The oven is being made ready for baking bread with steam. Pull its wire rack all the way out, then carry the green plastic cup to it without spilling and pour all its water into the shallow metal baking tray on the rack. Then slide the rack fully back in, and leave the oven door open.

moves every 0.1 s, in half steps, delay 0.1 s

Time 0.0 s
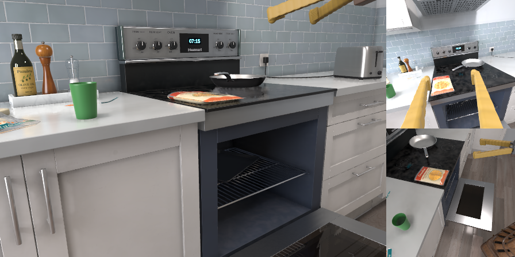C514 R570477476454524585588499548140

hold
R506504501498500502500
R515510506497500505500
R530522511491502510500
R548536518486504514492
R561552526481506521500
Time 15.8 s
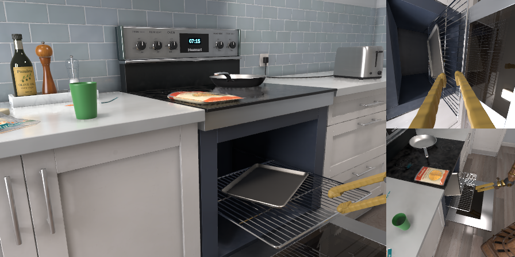C514 R616621481447557563550581468032

R439402476515466483518
R439402476515466483500
R441402477516466485524
R439402478516466485500
R439404476516466487517
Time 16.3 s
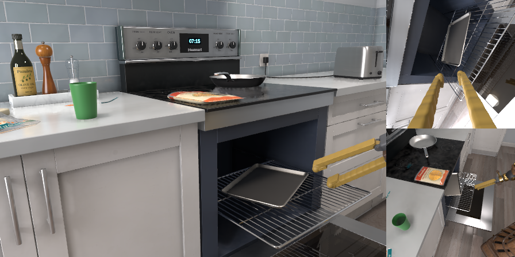C514 R598592473439559553570572501058

R439404476516466487500
R441404475516468487512
R438406478518468489500
R434408479519466491513
R428410480517466491500
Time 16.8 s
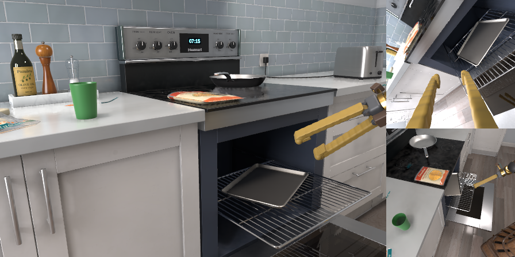C514 R583569468433560544574560530077

R426414480517468491513
R422418481519470491500
R418422483519470493513
R412426484517470493500
R409430487515472493513
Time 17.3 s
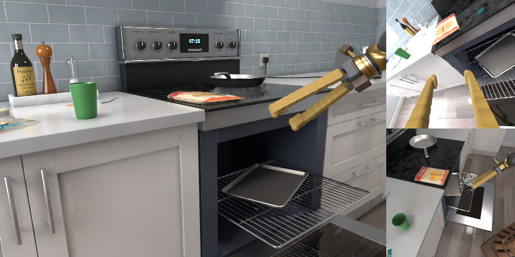C514 R559544462428561533565544562101

R407434487515472495500
R403438490516472497513
R399446492516474497500
R395450493516476497511
R394456495514478498500
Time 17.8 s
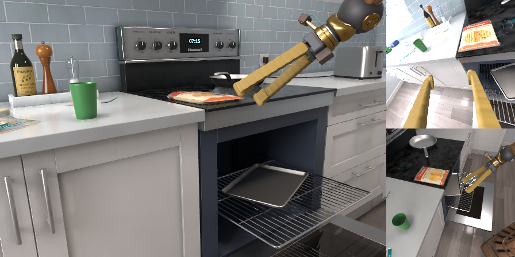C514 R535530460425562525552531580120

R392460498514480498500
R390466498512480500500
R389470500512480500500
R389476502512482500500
R387478505510484500500
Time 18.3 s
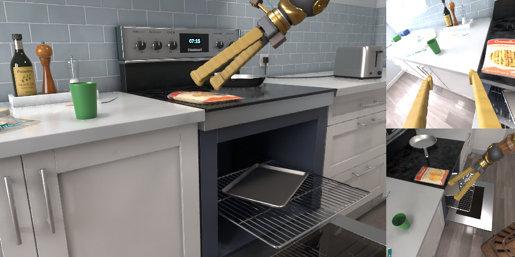C514 R502519459424563518535517592125

R385482505510486500500
R385488505509486503500
R386492507509486503500
R386492509508488501500
R388492509508488501500
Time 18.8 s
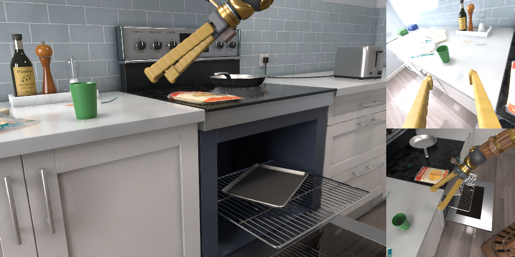C514 R471516460423563513523508597125

R390494506509488503500
R400494507509490503500
R414496508507490503500
R432496505505492503500
R446498505502494502500
